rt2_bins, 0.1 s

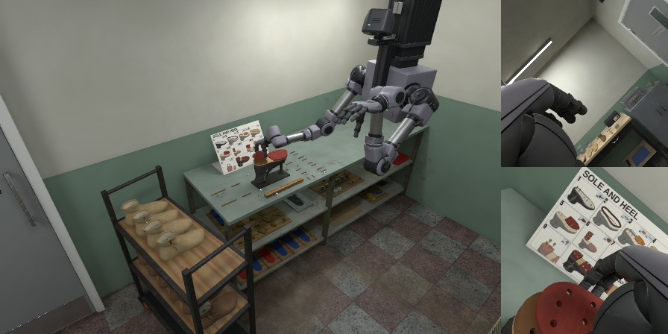R 579 -413 228, 1 -2 -100, 27 -96 2, 72, tips 15 3 124, 24 89 125, 5 91 125, -12 43 56, -28 40 51. L 514 339 734, 63 21 -75, -77 -1 -64, 96, tips 15 12 123, 26 -105 124, 5 -106 125, -16 -106 122, -40 -102 103. Base. Camera 1177 1204 1232, -26 -80 -54, -94 33 -3

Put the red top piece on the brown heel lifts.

0 130 129 125 128 128 128 104 128 128 128 128 128 128 128 128 128 128 128 128 128 128 128 128 128 128 128 128 128 0 128 128 128 128 128 128 128 128 128 128 128 128 128 128 128 128 128 128
